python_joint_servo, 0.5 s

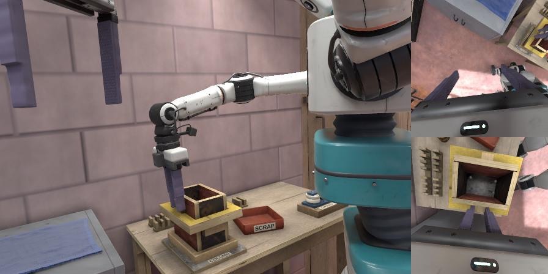R joints 90 0 -103 63 -83 82 9, 499 15 151, -5 -6 -100, -81 59 0, 28. L joints -19 127 33 89 125 -98 18, 415 405 450, 0 0 -100, 0 -100 0, 128. Torso joints 389. Base. Camera 127 675 431, 38 -92 -12, -92 -38 -6
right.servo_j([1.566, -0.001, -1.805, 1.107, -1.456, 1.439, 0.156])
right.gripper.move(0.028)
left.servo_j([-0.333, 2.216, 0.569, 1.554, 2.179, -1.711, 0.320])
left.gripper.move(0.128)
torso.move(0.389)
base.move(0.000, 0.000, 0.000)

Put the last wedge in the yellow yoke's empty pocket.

right.servo_j([1.552, -0.005, -1.811, 1.098, -1.462, 1.427, 0.152])
right.gripper.move(0.000)
left.servo_j([-0.335, 2.217, 0.570, 1.552, 2.180, -1.711, 0.318])
